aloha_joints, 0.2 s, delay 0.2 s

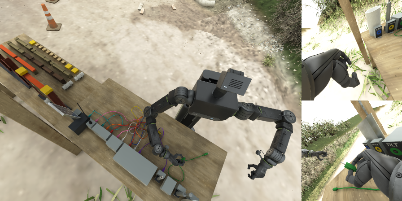R joints 8 37 -25 102 118 -53 2, 407 -69 116, -44 89 -14, 90 45 0, 2, tips 15 28 90, 16 49 92, 5 38 53, -8 36 47, -18 35 42. L joints 107 105 -115 129 80 -47 26, 389 350 173, -2 -26 -97, -100 9 0, 15, tips 14 -20 90, 14 -59 91, 5 -36 62, -8 -34 55, -18 -33 50. Torso joints 752. Base. Camera 664 -350 1182, -53 -5 -85, -24 97 9
[1.866, 1.839, -2.002, 2.257, 1.402, -0.815, 0.447, 0.19, 0.014, -0.020, 0.090, 0.014, -0.059, 0.091, 0.005, -0.036, 0.062, -0.008, -0.034, 0.055, -0.018, -0.033, 0.050, 0.131, 0.650, -0.438, 1.773, 2.052, -0.921, 0.034, 0.03, 0.015, 0.028, 0.090, 0.016, 0.049, 0.092, 0.005, 0.038, 0.053, -0.008, 0.036, 0.047, -0.018, 0.035, 0.042, 0.752, 0.000, 0.000, 0.000]

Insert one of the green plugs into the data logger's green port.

[1.866, 1.838, -2.002, 2.256, 1.402, -0.815, 0.447, 0.19, 0.014, -0.019, 0.090, 0.014, -0.059, 0.091, 0.005, -0.036, 0.062, -0.008, -0.034, 0.054, -0.018, -0.033, 0.050, 0.057, 0.793, -0.522, 1.998, 1.632, -0.547, 0.335, 0.00, 0.018, 0.050, 0.076, 0.020, 0.026, 0.073, 0.005, 0.038, 0.053, -0.008, 0.036, 0.047, -0.018, 0.035, 0.042, 0.752, 0.000, 0.000, 0.000]
